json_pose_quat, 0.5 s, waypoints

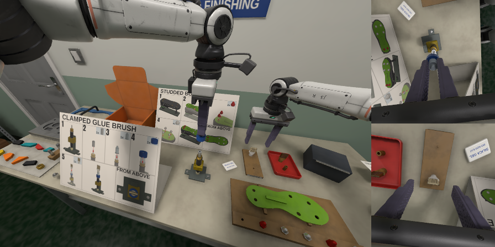R 600 -264 104, 0 0 -100, 12 99 0, 77. L 469 -3 260, 0 0 -100, -99 16 0, 17. Base. Camera 156 11 512, 80 10 -60, 13 -99 0
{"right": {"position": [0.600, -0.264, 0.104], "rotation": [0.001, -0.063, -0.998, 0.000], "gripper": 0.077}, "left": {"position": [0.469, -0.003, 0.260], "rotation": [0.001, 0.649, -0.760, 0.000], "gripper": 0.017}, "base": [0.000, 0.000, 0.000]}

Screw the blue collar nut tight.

{"left": {"position": [0.464, 0.000, 0.220], "rotation": [-0.020, 0.648, -0.759, 0.060], "gripper": 0.000}}
